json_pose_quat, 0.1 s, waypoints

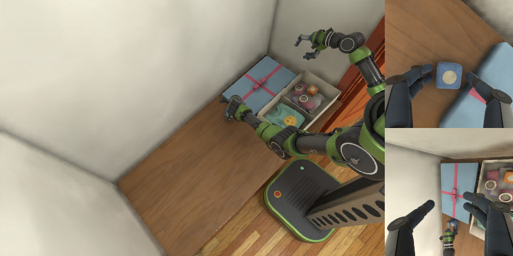R 518 -282 316, 53 0 -85, -84 -10 -53, 54, tips 0 -36 145, 12 35 146, -12 35 146. L 647 96 36, 27 6 -96, 49 -87 9, 62, tips 0 40 146, 12 -39 146, -12 -39 147. Base. Camera 160 585 1257, 41 -19 -89, -66 -73 -15
{"right": {"position": [0.518, -0.282, 0.316], "rotation": [0.184, -0.714, 0.644, -0.205], "gripper": 0.054, "thumb": [0.000, -0.036, 0.145], "index": [0.012, 0.035, 0.146], "middle": [-0.012, 0.035, 0.146]}, "left": {"position": [0.647, 0.096, 0.036], "rotation": [0.007, 0.957, 0.256, 0.138], "gripper": 0.062, "thumb": [0.000, 0.040, 0.146], "index": [0.012, -0.039, 0.146], "middle": [-0.012, -0.039, 0.147]}, "base": [0.000, 0.000, 0.000]}

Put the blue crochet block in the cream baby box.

{"right": {"gripper": 0.053, "thumb": [0.000, -0.036, 0.146]}, "left": {"position": [0.647, 0.095, 0.036], "rotation": [0.008, 0.957, 0.256, 0.139]}, "base": [0.000, 0.000, 0.001]}
